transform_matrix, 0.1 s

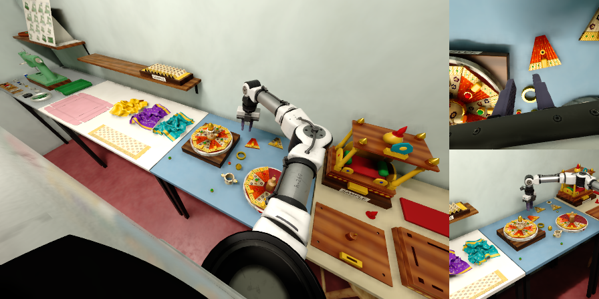R 853 227 921, 1 0 -100, 27 -96 0, 29. Base. Camera 240 37 1451, 59 31 -74, 47 -88 0
matrix: 0.964 0.265 0.005 0.853 0.265 -0.964 0.001 0.227 0.006 0.000 -1.000 0.921; gripper: 0.029
base: 0.000 0.000 0.000

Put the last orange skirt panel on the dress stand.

matrix: 0.964 0.265 0.006 0.853 0.265 -0.964 0.001 0.227 0.006 0.000 -1.000 0.922
base: 0.003 -0.026 0.001
